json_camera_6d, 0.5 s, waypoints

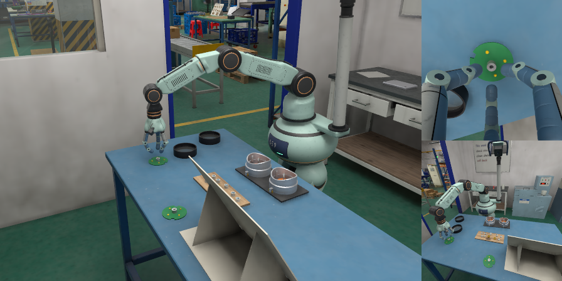R -237 37 1655, 1 92 39, -84 -20 50, 30, tips 0 -23 146, 20 11 146, -20 11 146. Base. Camera 749, 0 -92 -39
{"arm": {"position": [-0.237, 0.037, 1.655], "rotation": [-0.539, 0.337, -0.772, -0.842, -0.201, 0.500], "gripper": 0.030, "thumb": [0.000, -0.023, 0.146], "index": [0.020, 0.011, 0.146], "middle": [-0.020, 0.011, 0.146]}, "base": [0.000, 0.000, 0.000]}

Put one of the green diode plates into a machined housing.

{"arm": {"position": [-0.236, 0.076, 1.681], "rotation": [-0.551, 0.333, -0.765, -0.834, -0.208, 0.511], "gripper": 0.030, "thumb": [0.000, -0.023, 0.146], "index": [0.020, 0.012, 0.146], "middle": [-0.020, 0.011, 0.146]}, "base": [0.000, 0.000, 0.000]}
